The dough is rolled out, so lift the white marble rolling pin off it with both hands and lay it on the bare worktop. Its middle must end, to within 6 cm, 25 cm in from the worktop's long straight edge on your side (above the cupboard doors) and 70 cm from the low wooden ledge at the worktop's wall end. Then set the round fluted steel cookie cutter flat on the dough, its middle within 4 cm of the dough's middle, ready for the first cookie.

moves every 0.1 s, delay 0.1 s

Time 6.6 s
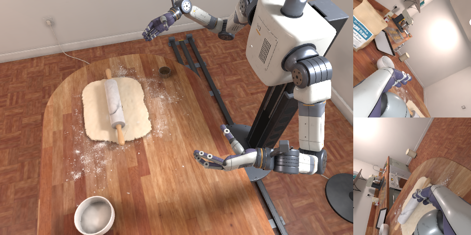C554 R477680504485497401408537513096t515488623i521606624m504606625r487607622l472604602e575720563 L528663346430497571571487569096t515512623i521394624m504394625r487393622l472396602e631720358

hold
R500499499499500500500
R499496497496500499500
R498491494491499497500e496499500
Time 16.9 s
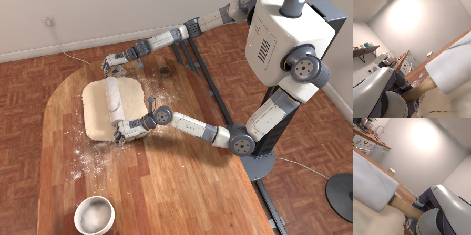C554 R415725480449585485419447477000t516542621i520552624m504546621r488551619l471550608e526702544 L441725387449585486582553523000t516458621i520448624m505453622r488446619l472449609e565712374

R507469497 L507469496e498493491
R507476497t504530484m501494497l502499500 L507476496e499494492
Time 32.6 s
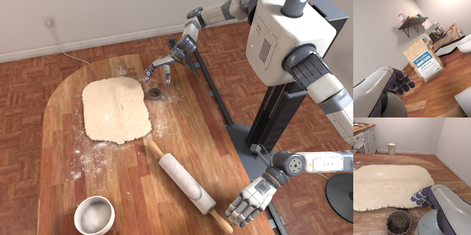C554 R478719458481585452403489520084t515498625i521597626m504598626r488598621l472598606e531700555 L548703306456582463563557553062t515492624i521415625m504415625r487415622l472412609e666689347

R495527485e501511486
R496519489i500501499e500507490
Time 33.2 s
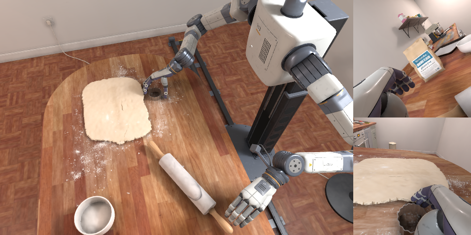C554 R476730452481585452403489520085t515497625i521597625m504597626r488598622l472598606e531704550 L548703306456582463563557553062t515492624i521415625m504415625r487415622l472412609e666689347

Rt500510499i500487500m500489499r500488500l500493503
hold
Rt500509500i500488500m500488500r500488500l501492503
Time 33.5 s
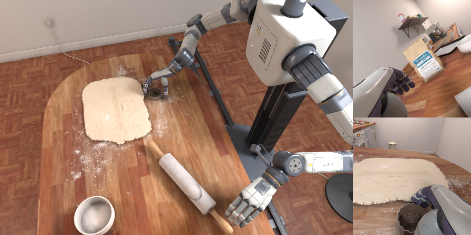C554 R476730452481585452403489520079t515500625i521593625m504594625r488595622l472596607e531704550 L548703306456582463563557553062t515492624i521415625m504415625r487415622l472412609e666689347

Rt500511500m500490500l501489501
Rt500505500i500495500m500495500r500495500l500490500
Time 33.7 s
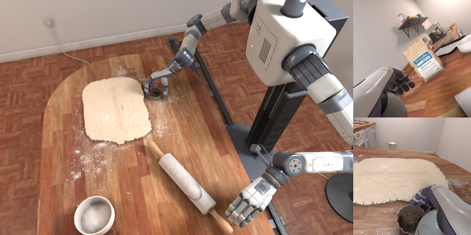C554 R476730452481585452403489520063t515507624i521584625m504586625r488586622l472590609e531704550 L548703306456582463563557553062t515492624i521415625m504415625r487415622l472412609e666689347

Rt500501500i500499500m500501500r500494500
Rt500506500i500496500m500499500
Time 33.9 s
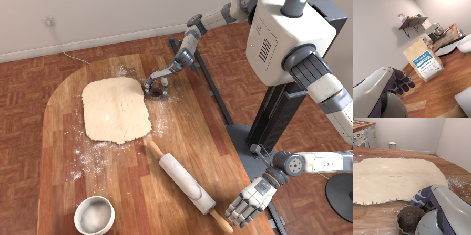C554 R476730452481585452403489520059t515508624i521582625m504583625r488582622l473581609e531704550 L548703306456582463563557553062t515492624i521415625m504415625r487415622l472412609e666689347

Rt500513500i500494500m500497500
Rt501514499i500493499m500496499
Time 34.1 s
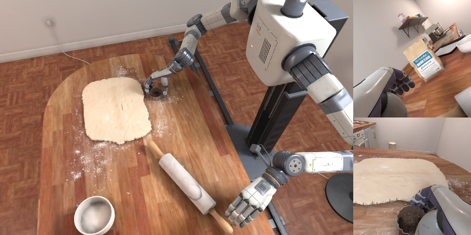C554 R476730452481585452403489520059t515509625i521582625m504583625r488578622l472580609e531704550 L548703306456582463563557553062t515492624i521415625m504415625r487415622l472412609e666689347

Rt501515499i499491499m500495499r500498500l500498500
Rm500494499
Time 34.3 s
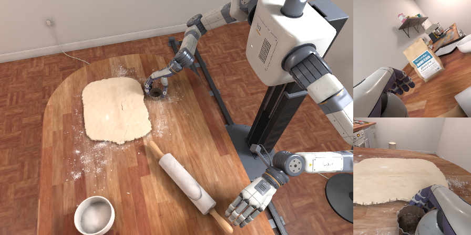C554 R476730452481585452403489520057t515510625i521582625m504583625r488578622l472580609e531704550 L548703306456582463563557553062t515492624i521415625m504415625r487415622l472412609e666689347

Rt500514499
Rr500498500
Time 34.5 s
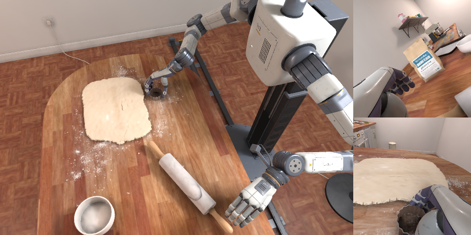C554 R476730452481585452403489520057t516510625i521582625m503583625r488578622l472579609e531704550 L548703306456582463563557553062t515492624i521415625m504415625r487415622l472412609e666689347

R499495500
R499486500
